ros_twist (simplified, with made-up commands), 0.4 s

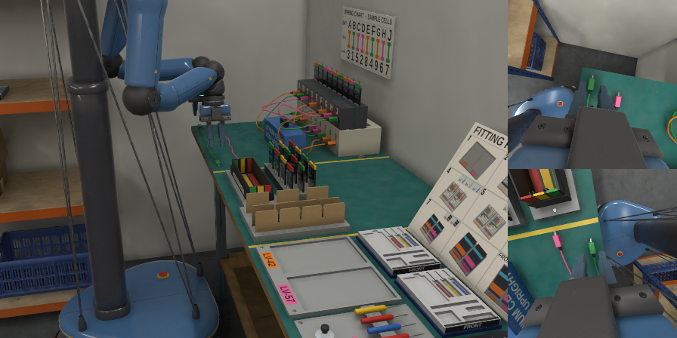R 254 -107 68, -1 -18 -98, -100 8 0, 24. L 286 301 70, 4 51 -86, 100 -7 0, 24. Base. Camera -135 -1775 622, 28 89 -35, 96 -30 -1

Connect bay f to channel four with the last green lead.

right_twist: {linear: {x: 0.002, y: -0.007, z: -0.100}, angular: {x: 0.00, y: 0.00, z: 0.00}}
right_gripper: {position: 0.024}
left_twist: {linear: {x: 0.003, y: 0.018, z: -0.096}, angular: {x: 0.00, y: 0.00, z: -0.02}}
left_gripper: {position: 0.024}
cmd_vel: {linear: {x: 0.000, y: 0.000}, angular: {z: 0.000}}
